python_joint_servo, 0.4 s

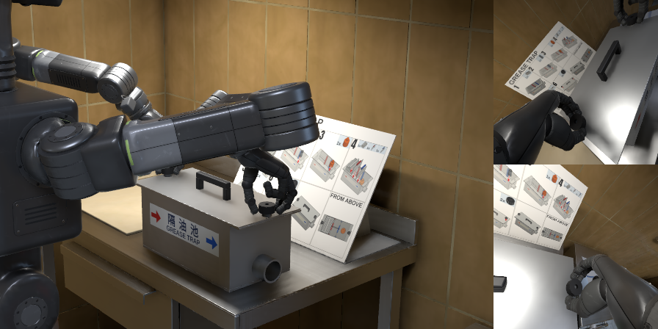R joints 111 45 -110 122 63 -86 107, 450 -194 171, -1 1 -100, 89 -46 -1, 33, tips 15 23 124, 24 71 126, 6 72 125, -10 40 66, -21 39 59. L joints 105 53 -104 118 72 -53 41, 455 143 171, 0 1 -100, -85 53 1, 23, tips 18 -28 124, 24 -67 125, 5 -65 125, -10 -43 56, -22 -42 51. Torso joints 326. Base. Camera -600 -1310 723, 64 71 -29, 75 -66 1
right.servo_j([1.929, 0.779, -1.928, 2.131, 1.094, -1.506, 1.861])
right.gripper.move(0.033)
right.move_thumb(0.015, 0.023, 0.124)
right.move_index(0.024, 0.071, 0.126)
right.move_middle(0.006, 0.072, 0.125)
right.move_ring(-0.010, 0.040, 0.066)
right.move_little(-0.021, 0.039, 0.059)
left.servo_j([1.829, 0.918, -1.821, 2.066, 1.255, -0.933, 0.723])
left.gripper.move(0.023)
left.move_thumb(0.018, -0.028, 0.124)
left.move_index(0.024, -0.067, 0.125)
left.move_middle(0.005, -0.065, 0.125)
left.move_ring(-0.010, -0.043, 0.056)
left.move_little(-0.022, -0.042, 0.051)
torso.move(0.326)
base.move(0.000, 0.000, 0.000)

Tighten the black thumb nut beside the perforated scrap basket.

right.servo_j([1.931, 0.778, -1.926, 2.131, 1.098, -1.511, 1.864])
right.gripper.move(0.012)
right.move_thumb(0.015, 0.029, 0.124)
right.move_index(0.024, 0.064, 0.125)
right.move_middle(0.006, 0.065, 0.125)
left.servo_j([1.829, 0.919, -1.821, 2.065, 1.265, -0.928, 0.707])
left.gripper.move(0.008)
left.move_thumb(0.008, -0.050, 0.116)
left.move_index(0.022, -0.055, 0.121)
left.move_middle(0.006, -0.056, 0.121)
left.move_ring(-0.011, -0.043, 0.056)
